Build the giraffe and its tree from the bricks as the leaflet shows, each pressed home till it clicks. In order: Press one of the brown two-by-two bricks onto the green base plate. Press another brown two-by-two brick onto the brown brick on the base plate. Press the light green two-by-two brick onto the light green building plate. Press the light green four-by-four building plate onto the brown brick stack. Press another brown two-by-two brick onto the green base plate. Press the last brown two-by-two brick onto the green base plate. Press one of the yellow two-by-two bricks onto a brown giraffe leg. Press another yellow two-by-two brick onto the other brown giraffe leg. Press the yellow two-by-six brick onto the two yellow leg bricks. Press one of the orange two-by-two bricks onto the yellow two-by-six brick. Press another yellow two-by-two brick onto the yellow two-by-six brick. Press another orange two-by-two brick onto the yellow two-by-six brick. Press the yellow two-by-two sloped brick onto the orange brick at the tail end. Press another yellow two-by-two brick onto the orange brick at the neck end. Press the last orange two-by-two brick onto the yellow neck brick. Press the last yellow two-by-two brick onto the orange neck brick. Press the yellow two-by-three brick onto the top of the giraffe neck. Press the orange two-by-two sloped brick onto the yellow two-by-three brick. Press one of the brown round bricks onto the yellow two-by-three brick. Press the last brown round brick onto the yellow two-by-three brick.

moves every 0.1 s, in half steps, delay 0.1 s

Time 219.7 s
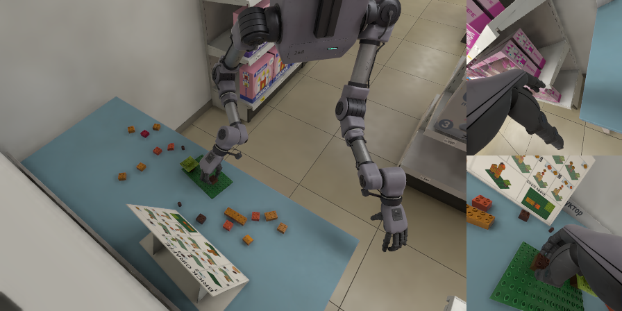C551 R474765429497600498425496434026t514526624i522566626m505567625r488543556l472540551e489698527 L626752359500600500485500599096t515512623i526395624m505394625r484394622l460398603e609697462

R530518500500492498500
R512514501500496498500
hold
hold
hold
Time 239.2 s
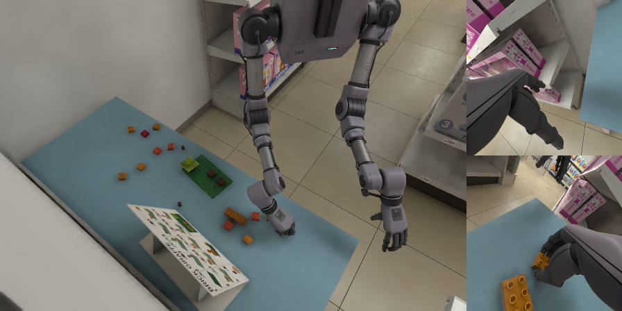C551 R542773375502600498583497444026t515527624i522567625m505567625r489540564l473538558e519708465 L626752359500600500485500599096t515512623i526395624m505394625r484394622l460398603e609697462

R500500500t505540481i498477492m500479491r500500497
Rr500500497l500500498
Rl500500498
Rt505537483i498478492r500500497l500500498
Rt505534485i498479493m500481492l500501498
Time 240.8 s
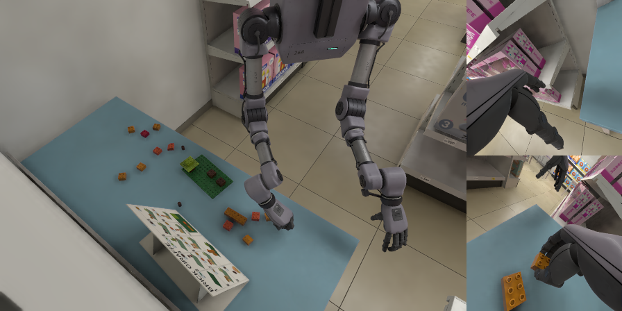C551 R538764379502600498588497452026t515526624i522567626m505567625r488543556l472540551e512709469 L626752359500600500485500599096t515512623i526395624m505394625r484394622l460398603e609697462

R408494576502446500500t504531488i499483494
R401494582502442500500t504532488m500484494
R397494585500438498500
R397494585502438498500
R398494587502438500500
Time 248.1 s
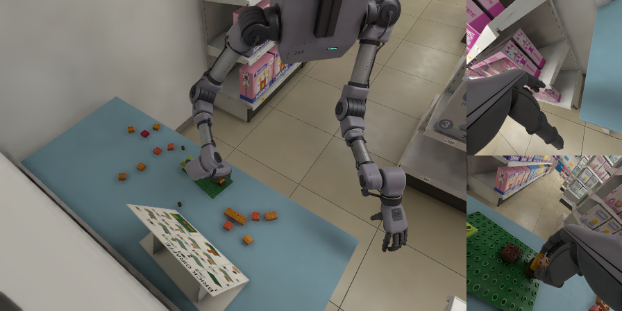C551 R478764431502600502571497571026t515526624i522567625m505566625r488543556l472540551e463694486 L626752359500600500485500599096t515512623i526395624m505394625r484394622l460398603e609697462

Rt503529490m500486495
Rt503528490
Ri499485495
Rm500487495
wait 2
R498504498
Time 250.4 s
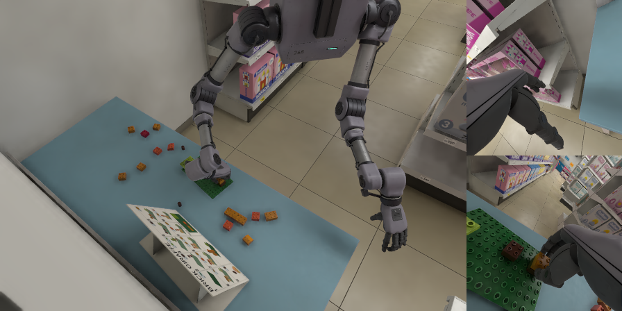C551 R478766430503600501570497571025t515527623i522567625m505567624r488543556l472540551e465695486 L625752359500600500485500599096t515512623i526395624m505394625r484394622l460398603e609697462

R504524503
Rt504536485i498480493m500482493
Ri498479493
hold
Rt504537484m500481493
R504526503
R504528503
R504530503
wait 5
R504510502
R502494500
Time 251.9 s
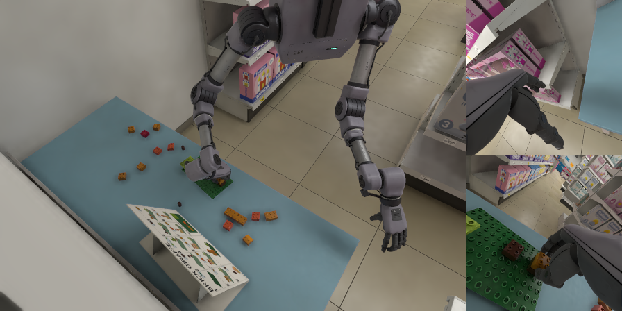C551 R478766430503600501570497571025t515527623i522567625m505567625r488543556l472540551e464695486 L625752359500600500485500599096t515512623i526395624m505394625r484394622l460398603e609698462

R502490500
R502488498t504535486i498480494m500482493
R500492500t504532488i499482494m500484493
Rt504530490i499483495m500485494
Rt504527491i499485495m500486494
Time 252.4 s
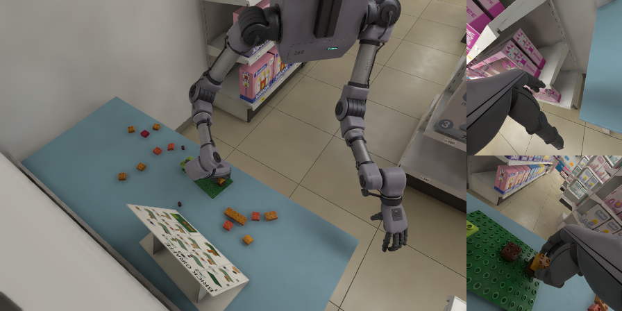C551 R478764430503600501571497571026t514526624i522567625m505567625r488543556l472540551e463694486 L626751359500600500485500599096t515512623i526395624m505394625r484394622l460398603e609698462

Rt503526492i499486496m500487495
Rt503523492i499488496m500489495
Rm500489496
Rt503525492i499487496m500488495
Rt504531489i499484495m500485494
Rt505535486i499482494m500483493
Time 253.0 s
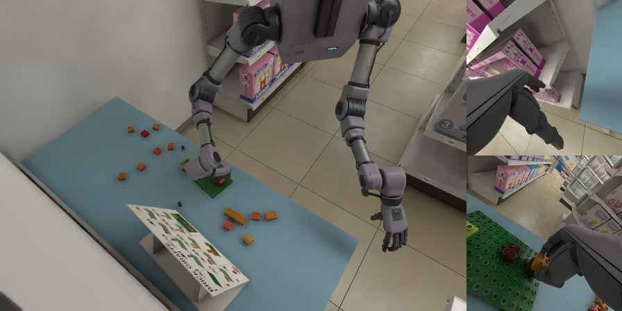C551 R478764430503600501571497571026t515526624i522566625m505566625r488543556l472540551e463694486 L626752359500600500485500599096t515512623i526395624m505394625r484394622l460398603e609697462

Rt505536486
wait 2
R500504500t504533487m500484493
R500508500500502498500t504531488i499484495m500485494
R500508500t504530489m500486494
R498508500t504529490i499485496
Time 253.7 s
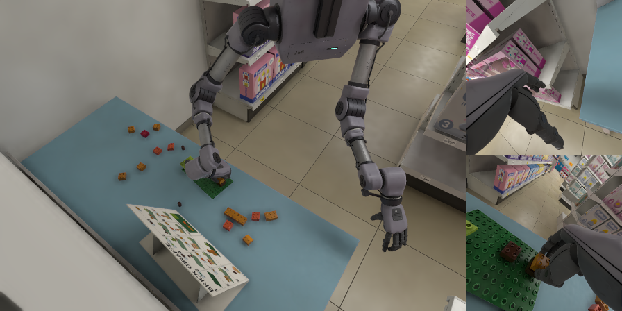C551 R478765430504600501571497570026t515526624i522566625m505566625r488543556l472540551e463694486 L626752359500600500485500599096t515512623i526395624m505394625r484394622l460398603e609697462

R500508500t504528490m500487495
R502506500
R500508500t503527491i499486496
R500510502t503526491
Rm500487495
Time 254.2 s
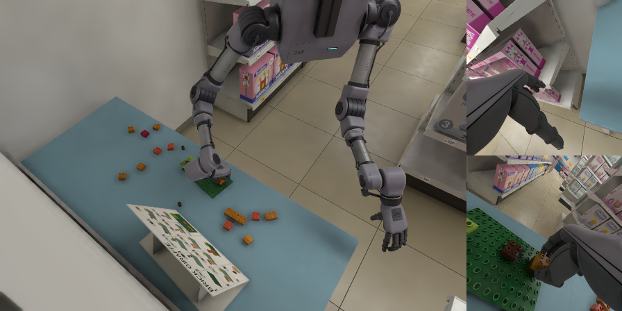C551 R478766430504600501571497570026t515526624i522567626m505567625r488543556l472540551e464694486 L626752359500600500485500599096t515512623i526395624m505394625r484394622l460398603e609697462

hold
Rt504528490i499485495m500486494
Rt504530489i499484495m500485494
R502508502t504531489
R502512502t504532488i499483495
R502516502
R502518502
R502518504
hold
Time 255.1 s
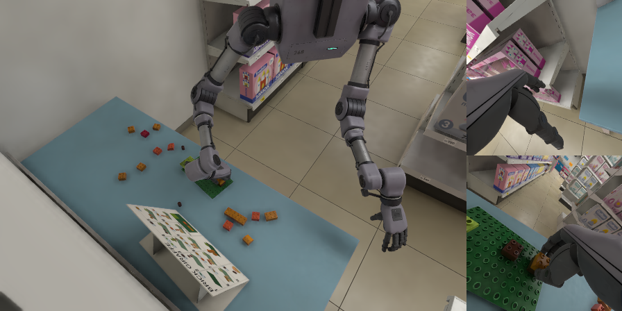C551 R478767430504600500571497570025t515526624i522567625m505567625r488543556l472540551e465695486 L625752359500600500485500599096t515512623i526395624m505394625r484394622l460398603e609697462

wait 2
R502508502t502516496i499491498m500492498
R502498502t500501500i500499500m500499500
R500498500t500499500i500501500m500501500
R500500500
Rt500500499i500501500m500501500
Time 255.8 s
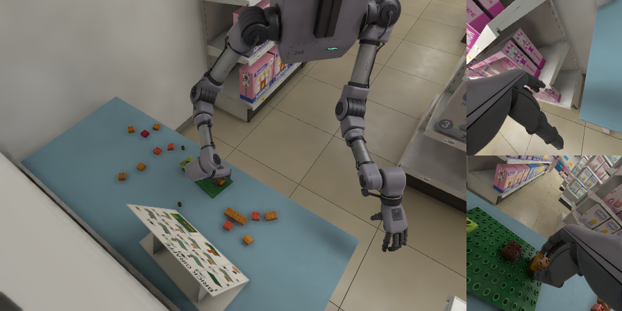C551 R478766430504600501571497570029t515524624i522568626m505568625r488543556l472540551e464695486 L626752359500600500485500599096t515512623i526395624m505394625r484394622l460398603e609698462

R500498500i500501500
R500482500t500496500i500505500m500505500
R500462500t500492501i501508500m500508500r500498505l500499504
R498452500t500491501i501509500m500509500r500497506
R500454500t500495500r500498508l500499504
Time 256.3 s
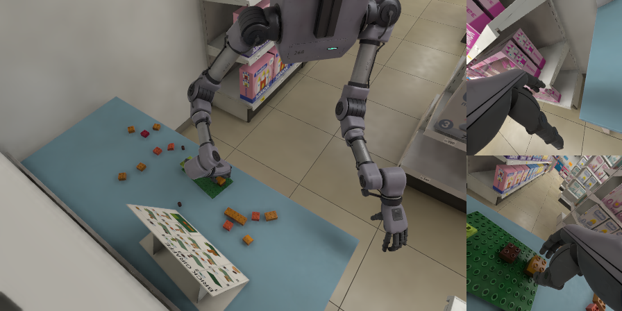C551 R478760430504600500571497570044t515517624i523576626m505576625r488541559l473539554e459691487 L626752359500600500485500599096t515512623i526395624m505394625r484394622l460398603e609697462

R500472500i500502500r500499506l500499504
R500490500l500499504
Rr500500502l500499503
Rl500499502
R500500500 B499499500
B493493499
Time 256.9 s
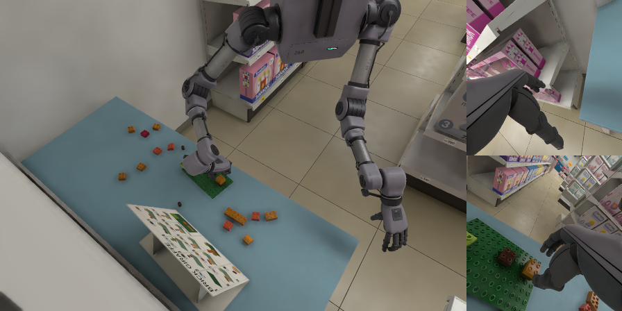C551 R478756430504600501571497570048t515515624i523578626m505579625r489540566l473538559e456689487 L626752359500600500485500599096t515512623i526395624m505394625r484394622l460398603e609697462

B483483499
B475475498
B474474498
B481481498
hold
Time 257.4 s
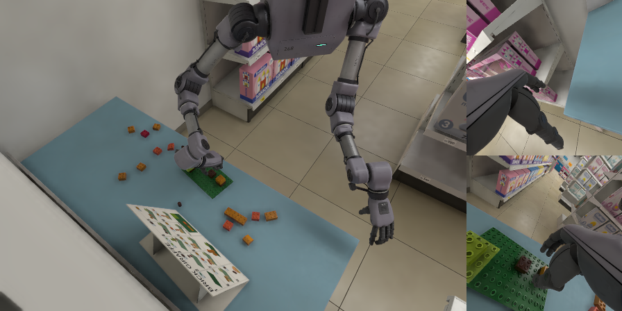C551 R466756440504600501572497570048t515515624i523578626m505579625r489540566l473537560e445688497 L613752368500600500486500599096t515512623i526395624m505394625r484394622l460398603e597697471

hold
hold
hold
hold
hold
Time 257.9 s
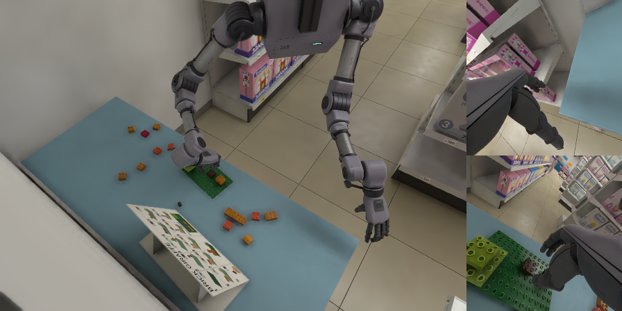C551 R466756440504600501572497570048t515515624i523578626m505579625r489540566l473537560e444689497 L613752368500600500486500599096t515512623i526395624m505394625r484394622l460398603e597697471

hold
R500482500t500498501i500503500m500502500
R498464498500502500500
R491454495500508500500t500498500m500502500
R487458490500516500500
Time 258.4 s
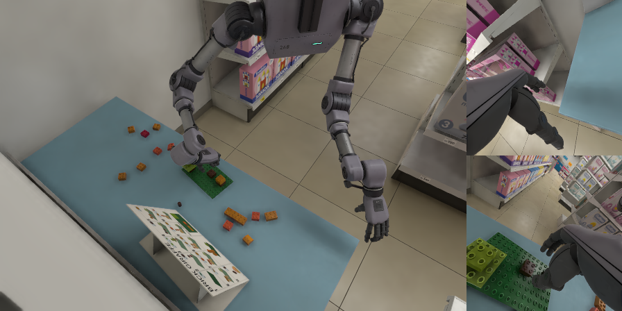C551 R465752440504600500572497569052t515513625i524581626m505580625r489540566l473537560e439683497 L613752368500600500486500599096t515512623i526395624m505394625r484394622l460398603e597697471

R478470485500526500500
R471484479502534500500
R462496473502542500500
R456504467500550500500
R451508466500556500500
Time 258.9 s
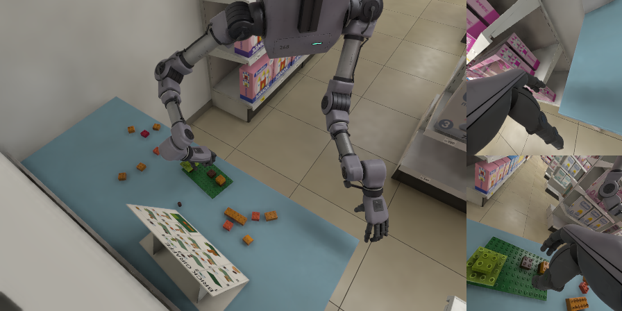C551 R458747434503600500589497546053t515513624i524581626m505581625r489540566l473537560e429670494 L613752368500600500486500599096t515512623i526395624m505394625r484394622l460398603e597697471

R447510464500560500500
R447512462500562502500
R447512460500562502500
R449510460500560502500
R449510462500560502500
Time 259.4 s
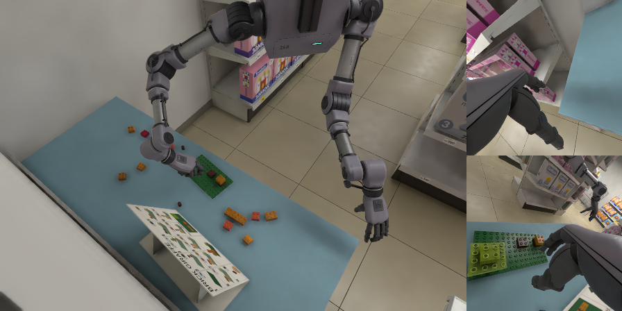C551 R445749425502600500600498494053t515513624i524581626m505581625r489540566l473537560e425663493 L613752368500600500486500599096t515512623i526395624m505394625r484394622l460398603e597697471

R449510464500560502500
R447512462500560500500
R447512462500562502500
R449510462500560502500
R449510464500560502500
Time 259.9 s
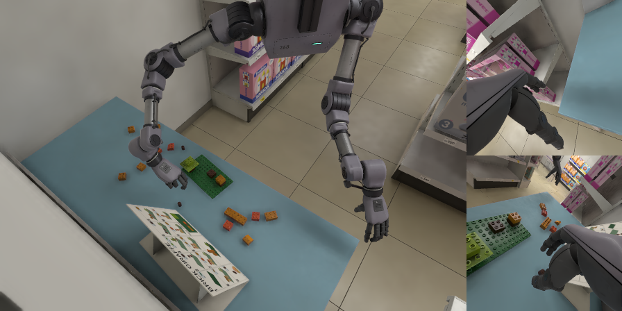C551 R431752415501600500582499443053t515513624i524581626m505581625r489540566l473537560e425661493 L613752368500600500486500599096t515512623i526395624m505394625r484394622l460398603e597697471

R451510464498558502500
R454510474498554502500
R456510483500552502500
R453508496500550502500
R452508506500550502500
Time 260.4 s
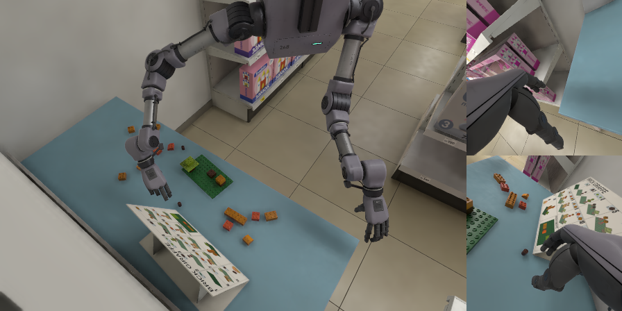C551 R419754408501600500545500411053t515513624i524581626m505581625r489540566l473537560e425663495 L613752368500600500486500599096t515512623i526395624m505394625r484394622l460398603e597697471

R448510521498552502500
R444512531498554502500
R438512538498558502500
R438510538498560500500
R439512540498560500500
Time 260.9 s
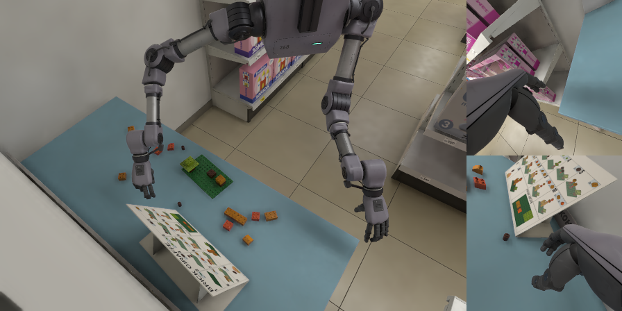C551 R404756415499600500498500400053t515513624i524581626m505581625r489540566l473537560e424661503 L613752368500600500486500599096t515512623i526395624m505394625r484394622l460398603e597697471

R439512540498560502500
R439512540498560502500
R439512542498562500500
R437512540498562500500
R436512538500562502500
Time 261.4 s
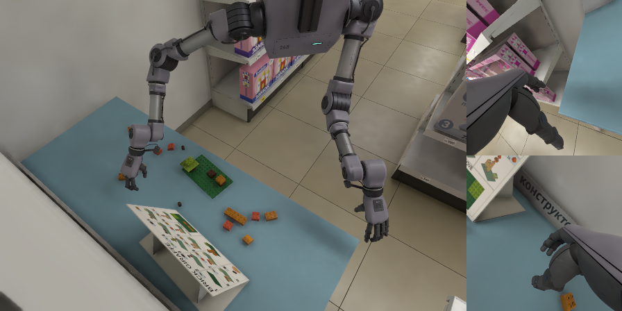C551 R388759425499600499448499415053t515513624i524581626m505581625r489540566l473537560e427665509 L613752368500600500486500599096t515512623i526395624m505394625r484394622l460398603e597697471

R436510538500562502500
R436510538498562502500
R435512541498562500500
R438510538498560500500
R444508533500556502500
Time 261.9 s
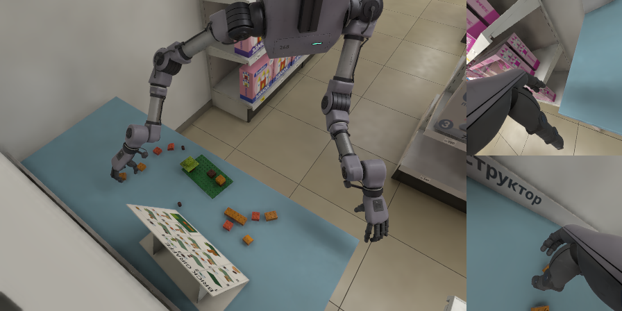C551 R372762435498600499411498454053t515513624i524581626m505581625r489540566l473537560e430671507 L613752368500600500486500599096t515512623i526395624m505394625r484394622l460398603e597697471

R453508530500548502500
R466512520500534502500
R479514513500520500500
R491510507500510500500
R496504502
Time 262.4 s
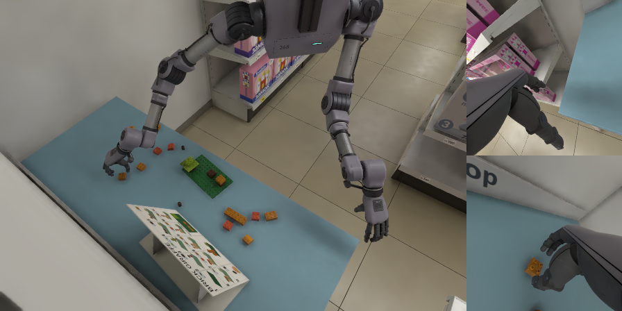C551 R362765441498600499401497485053t515513624i524581626m505581625r489540566l473537560e433677501 L613752368500600500486500599096t515512623i526395624m505394625r484394622l460398603e597697471

hold
hold
hold
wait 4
R500516498t500504500i500497500m500496500
R500532498t500508500i499493500m500493500
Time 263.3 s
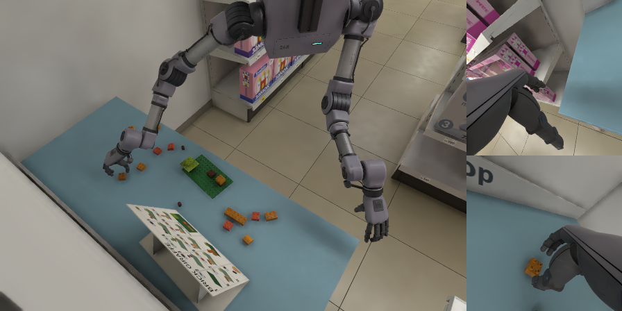C551 R362765441497600499401497486053t515513624i524581626m505581625r489540566l473537560e435678500 L613752368500600500486500599096t515512623i526395624m505394625r484394622l460398603e597697471

R501542496t500511500i499490500m500490500
R502538498t500511500i499489500m500489500
R500522498t500510500i499493500m500489500
R500508500t500503500i499493500m500495500
Rt501506499i500495499m500497499
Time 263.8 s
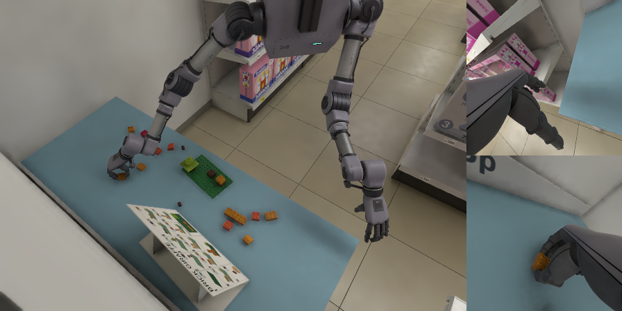C551 R362773441497600499401497486029t514524625i522569626m505568626r489540566l473537560e440684493 L613752368500600500486500599096t515512623i526395624m505394625r484394622l460398603e597697471

Rt503523492i499488496m500490495r500500498l500500498
Rt505538484i499481493m500483492r500500497
Rt505538483i498480493m500482492l500500497
Rt505540482i498477492m500479491r500500497
Rr500500497l500500498
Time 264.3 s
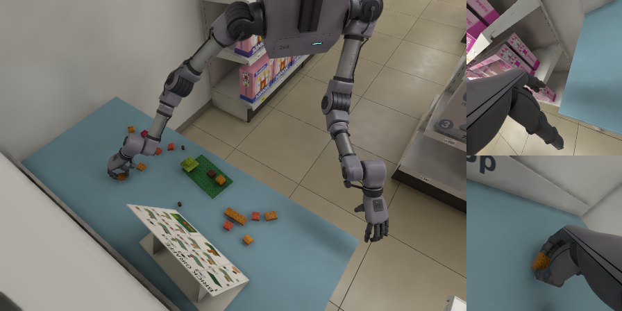C551 R362773441497600499401497486025t515527624i522567625m505567625r489540563l473537557e440684493 L613752368500600500486500599096t515512623i526395624m505394625r484394622l460398603e597697471

Rt505538483i498478492m500480491l500500498
Rt504534486i498481494m500482493r500500497l500500498
Rt504530489i499483495m500484494l500500498
Rt503528490i499484495m500486494r500501497l500501498
Rt503526491i499485495m500487495l500501498
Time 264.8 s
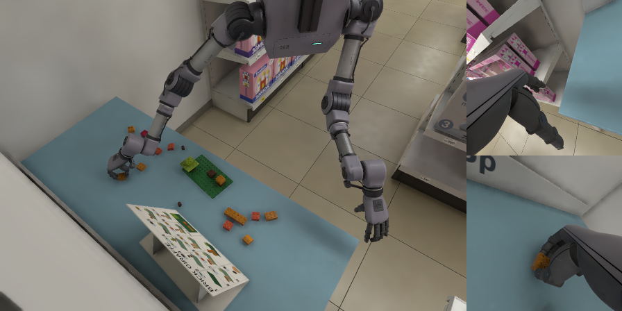C551 R362773441497600499401497486026t514526624i522567626m505567625r489540558l473538554e440684493 L613752368500600500486500599096t515512623i526395624m505394625r484394622l460398603e597697471

Rt503524492i499486496l500501498
R500498500t503522493i499487496m500488496r500501499
R500482500l500501499
R500464500t503524492r500501499
R506456497t503526492i499486496m500487495r500501499l500501499
R519460494502496500500t503527491i499485496l500501499
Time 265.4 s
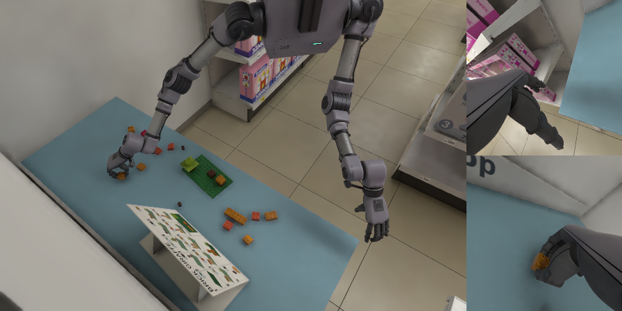C551 R362768441497600499401497486026t515526624i522567626m505567625r488542556l472539551e436680499 L613752368500600500486500599096t515512623i526395624m505394625r484394622l460398603e597697471

R545474486502492498500t503528490i499484495m500486494
R566486481500490498500
R589492472500486498500i499485495
R609492466500482498500
R618490463502480498500
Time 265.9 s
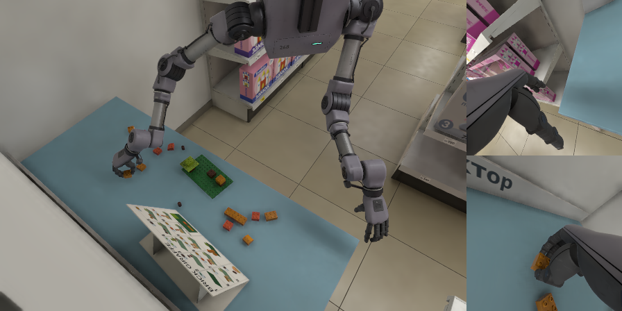C551 R378763436497600500403497477026t514526624i522566625m505567625r488543556l472540550e432674508 L613752368500600500486500599096t515512623i526395624m505394625r484394622l460398603e597697471

R618492465501480496500
R618492465501480496500
R619490467499480496500
R618490477500480498500
R616492491500480498500
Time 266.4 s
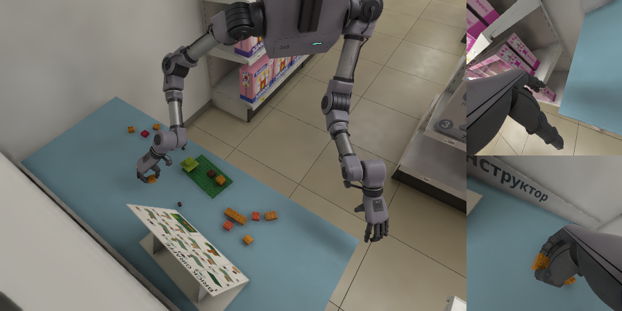C551 R409760427499600500408499461026t514526624i522566625m505567625r488543556l472540550e438680514 L613752368500600500486500599096t515512623i526395624m505394625r484394622l460398603e597697471

R616492507500480500500
R618490521500478500500
R617490533498478500500
R616492540498478500500
R618492543500478500500
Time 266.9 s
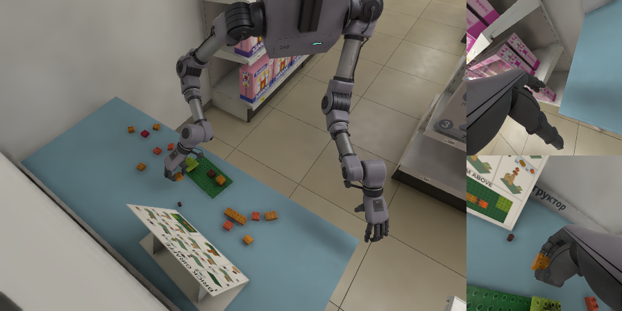C551 R439758431498600499417498444026t514526624i522566625m505567625r488543556l472540550e453690527 L613752368500600500486500599096t515512623i526395624m505394625r484394622l460398603e597697471

R612492540500480500500
R599492534498482498500
R582498528500486498500
R555512521500490500500
R538526511500492500500
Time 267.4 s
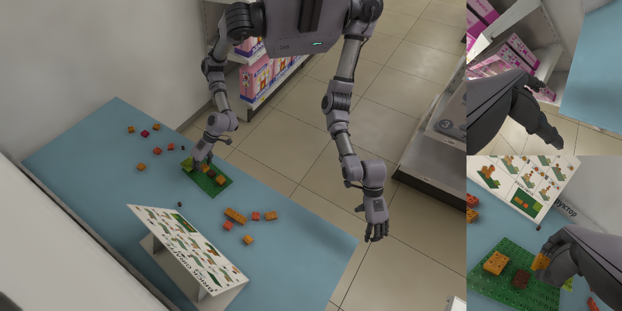C551 R464756441498600498427497432026t514526624i522566625m505567625r488543556l472540550e478697540 L613752368500600500486500599096t515512623i526395624m505394625r484394622l460398603e597697471

R517538506
R504540501
R500528500
hold
hold
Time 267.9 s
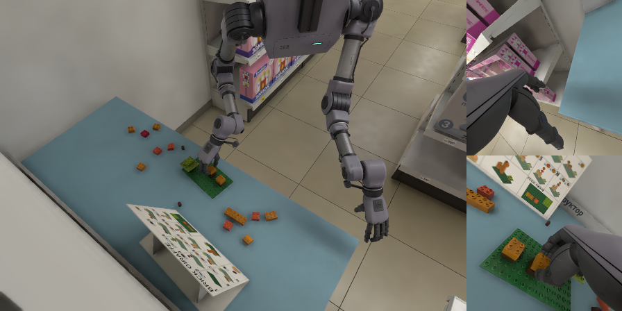C551 R467764442498600498429497430026t514526624i522566625m505567625r488543556l472540550e483698540 L613752368500600500486500599096t515512623i526395624m505394625r484394622l460398603e597697471

hold
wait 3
R496504501
R496506499498500498500
R496506499
R498504500
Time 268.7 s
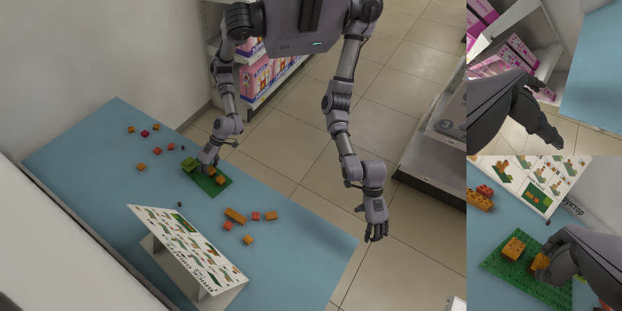C551 R467765441499600497428497430026t514526624i522566625m505567625r488543556l472540550e481698540 L613752368500600500486500599096t515512623i526395624m505394625r484394622l460398603e597697471

R500504500
R500506500
R500506500
R500506500
R500508502
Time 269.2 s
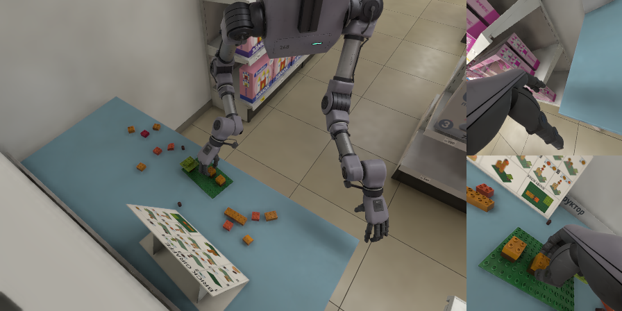C551 R467766441499600497428497430026t514526624i522566625m505566625r488543556l472540550e482698540 L613752368500600500486500599096t515512623i526395624m505394625r484394622l460398603e597697471

R500510502
Rt504531489i499485496m500486495
Rt504532488i499484495m500485494
Rt504533487
Rt504532488
hold
R500512502
R502516504t504531489m500486495
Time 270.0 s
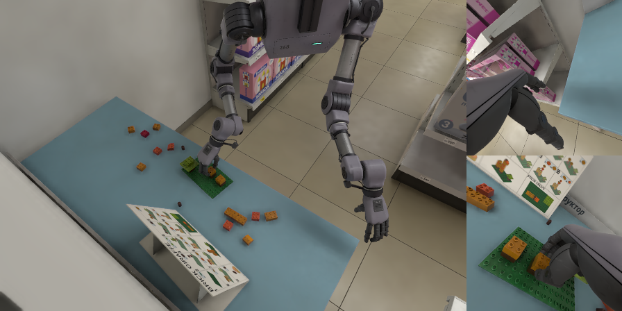C551 R467766441499600497429497430026t514526624i522566625m505566625r488543556l472540550e482698540 L613752368500600500486500599096t515512623i526395624m505394625r484394622l460398603e597697471

R502518504
R502518504t504529490i499485496
hold
R502518504502500500500
hold
Rt504528490i499485495m500487495
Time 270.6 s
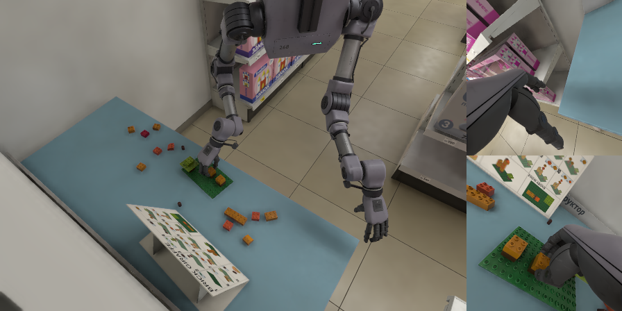C551 R467767441498600497429497430026t514526624i522566625m505566625r488543556l472540550e482698539 L612752368500600500486500599096t515512623i526395624m505394625r484394622l460398603e597697471

R501516504t503521494i499488497m500490497
R501508504t501507498i500496499m500496499
R500500502t500501500i500501500m500501500
R500498502t500499500i500501500
Ri500501500m500501500
hold
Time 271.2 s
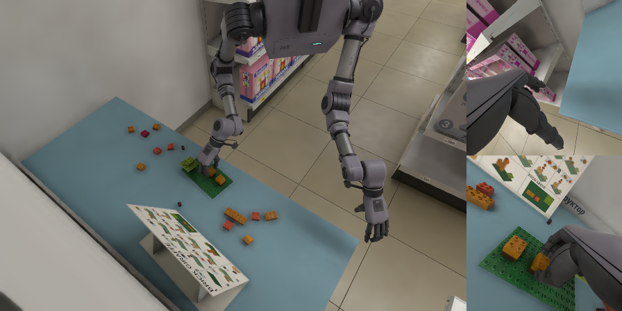C551 R467767442499600498429497430030t514523624i522568626m505568625r488543556l472540550e482698539 L613752368500600500486500599096t515512623i526395624m505394625r484394622l460398603e597698471

R500498500t500498500i500503500m500503500
R500480500t500494500i501508500m500507500r500499503l500499503
R502460498i501506500r500498506l500499504
R503448492t501497500m500503500r500497507l500499504
R508450483500498500500t501500500r500499506l500499505
R516464468500496500500r500500504l500499504
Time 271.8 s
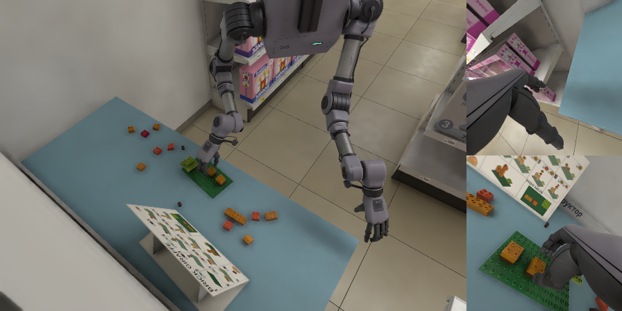C551 R467759441499600497429497430042t515518624i523575626m505575625r489540562l473539555e480698540 L613752368500600500486500599096t515512623i526395624m505394625r484394622l460398603e597697471

R526482450500494500500r500500503l500499504
R539502428500492500500
R547514411500492500500
R555520394500490500500
R558520388500488502500
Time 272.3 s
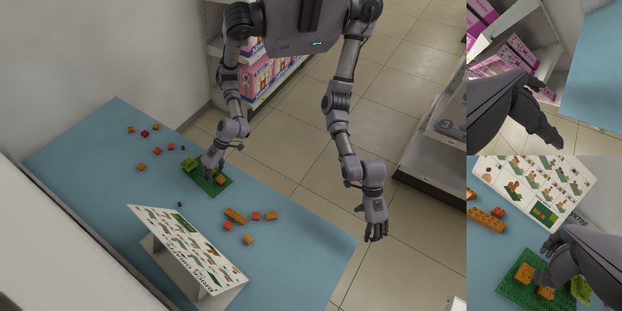C551 R476757424499600498433497426041t515519624i523575626m505574625r489540566l473538559e493707523 L613752368500600500486500599096t515512623i526395624m505394625r484394622l460398603e596697471

R560522384500486502500
R560520385500488500500
R553518396500490500500
R547516411500490500500
R534518435498492500500
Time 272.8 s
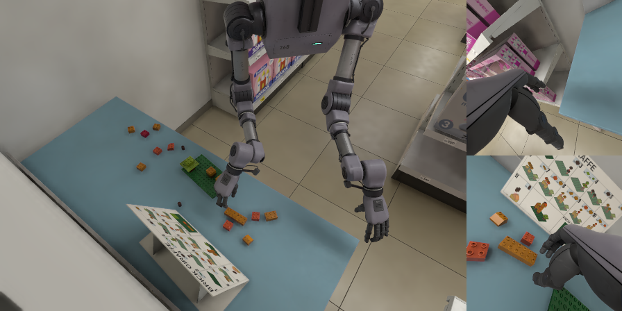C551 R490762396498600498441497419041t515519624i523575626m505574625r489540566l473538559e507711496 L613752368500600500486500599096t515512623i526395624m505394625r484394622l460398603e596697471

R521518461
R508514485
hold
hold
hold
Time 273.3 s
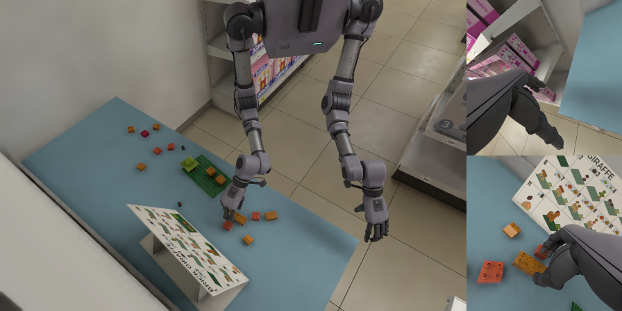C551 R494765388498600497443497418041t515519624i523575626m505574625r489540566l473538559e509711491 L613752368500600500486500599096t515512623i526395624m505394625r484394622l460398603e597697471

hold
R500500500
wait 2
R500516500500498500500
R500532500
R500540500
R500538500
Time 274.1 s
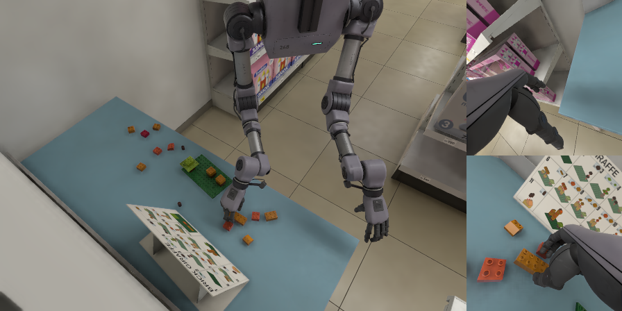C551 R495770388498600497444497417041t515519624i523575626m505574625r489540566l473538559e508711491 L613752368500600500486500599096t515512623i526395624m505394625r484394622l460398603e597697471

R500524500
Rm500505502
R501516504504500498500
Ri500503500m500507503
Rt500501500i500499500m500504502
Rt500505500i500496500m500499502
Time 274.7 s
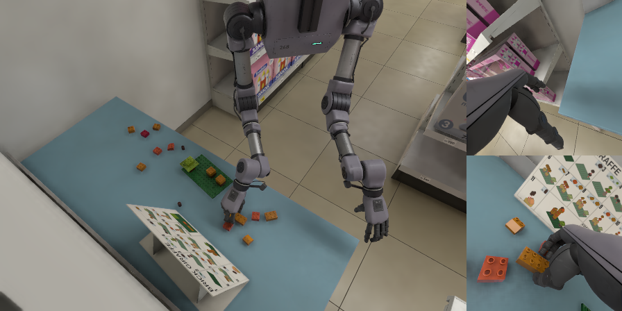C551 R495771388497600496444494417037t515519624i523572625m505569623r489540566l473538559e509711491 L613752368500600500486500599096t515512623i526395624m505394625r484394622l460398603e597697471

Rt500508500
Rt500510500i500495500m500499502
Rt500499500i500495500m500503501
Rt500501500i500499500m500502501
Rt501517496i499493498m500495499r500500499l500500499
